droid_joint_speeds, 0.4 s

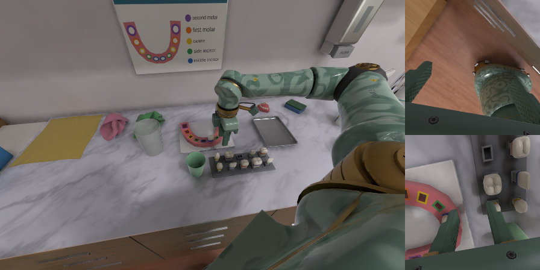R joints 99 75 -97 120 -126 100 -49, 418 -353 98, 1 0 -100, -90 44 -1, 38. L joints 62 71 -62 121 109 -107 81, 406 336 56, 0 0 -100, 0 -100 0, 110. Torso joints 271. Base. Head -38 45. Camera 158 -50 508, 56 -43 -71, -61 -79 0

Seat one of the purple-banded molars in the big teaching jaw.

[-0.26, 0.20, -0.07, 0.27, -0.15, -0.29, 0.37, 0.65, 0.00, 0.00, 0.00, 0.00, 0.00, 0.00, 0.00, 0.00, 0.000, 0.000, 0.000, 0.000, 0.00, 0.00]
